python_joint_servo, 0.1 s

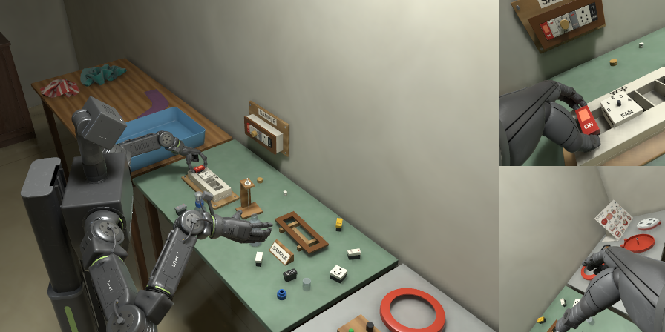R joints 57 75 -34 139 49 -65 133, 494 -212 405, 58 72 -37, 75 -65 -9, 81, tips 13 -10 103, 18 89 104, 3 90 105, -11 90 102, -24 88 86. L joints -42 51 46 93 84 -46 0, 351 585 65, 23 -31 -92, -89 -46 -7, 45, tips 13 -10 105, 20 -68 105, 6 -67 105, -8 -36 47, -18 -35 42. Torso joints 707. Base. Camera 365 -1383 1378, 9 83 -56, 99 -13 -4
right.servo_j([0.995, 1.314, -0.600, 2.420, 0.864, -1.128, 2.328])
right.gripper.move(0.081)
right.move_thumb(0.013, -0.010, 0.103)
right.move_index(0.018, 0.089, 0.104)
right.move_middle(0.003, 0.090, 0.105)
right.move_ring(-0.011, 0.090, 0.102)
right.move_little(-0.024, 0.088, 0.086)
left.servo_j([-0.740, 0.885, 0.800, 1.620, 1.468, -0.810, 0.007])
left.gripper.move(0.045)
left.move_thumb(0.013, -0.010, 0.105)
left.move_index(0.020, -0.068, 0.105)
left.move_middle(0.006, -0.067, 0.105)
left.move_ring(-0.008, -0.036, 0.047)
left.move_little(-0.018, -0.035, 0.042)
torso.move(0.707)
base.move(0.000, 0.000, 0.000)

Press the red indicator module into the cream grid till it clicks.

left.servo_j([-0.742, 0.885, 0.805, 1.624, 1.466, -0.812, 0.012])
left.gripper.move(0.053)
left.move_thumb(0.012, -0.004, 0.105)
left.move_index(0.020, -0.073, 0.105)
left.move_middle(0.006, -0.072, 0.105)
left.move_ring(-0.008, -0.036, 0.049)
left.move_little(-0.018, -0.034, 0.045)
